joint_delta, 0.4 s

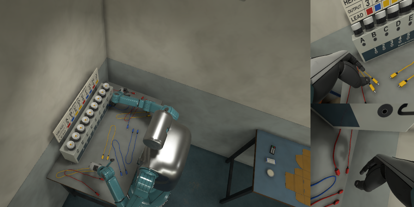R joints 42 29 -27 68 -21 -106 32, 472 -509 105, -59 -49 -64, 64 -77 0, 12, tips 15 28 124, 15 67 125, 7 44 74. L joints 6 29 -15 135 18 -82 47, 416 186 135, 9 -32 -94, -99 -15 -5, 12, tips 15 -28 124, 15 -66 125, 6 -44 74. Torso joints 349. Base. Camera 64 562 1726, 8 -55 -83, -93 -33 14

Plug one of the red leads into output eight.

R498501501505500498500500t499501500i499500500m500500500 Lt500500500i499500500m500500500 B501499513
